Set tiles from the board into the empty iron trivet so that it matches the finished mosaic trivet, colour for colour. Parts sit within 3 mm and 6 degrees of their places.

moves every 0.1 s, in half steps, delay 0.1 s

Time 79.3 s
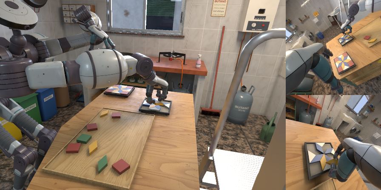C522 R525593462503600503583496555012t524535634i527578636m509556579e402542388 L437546538500600500402500521119t522514652i530370654m506370654e401532651

R537522542499514498500
R523526524499510498500
R509526509
R503516501
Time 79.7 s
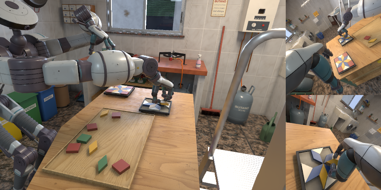C522 R532597469503600502588496547012t524535634i527578636m509556579e408543398 L437546538500600500402500521119t522514652i530370654m506370654e401532651

hold
hold
R500500500499502498500
R500500500
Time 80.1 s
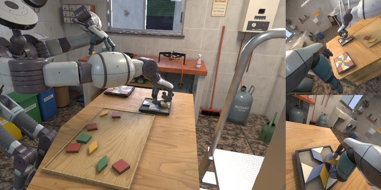C522 R532599469504600502588495547012t524535634i527578636m509556579e409544399 L437546538500600500402500521119t522514652i530370654m506370654e401533651

hold
R500500500500498500500
R500502500
R500504500500496500500
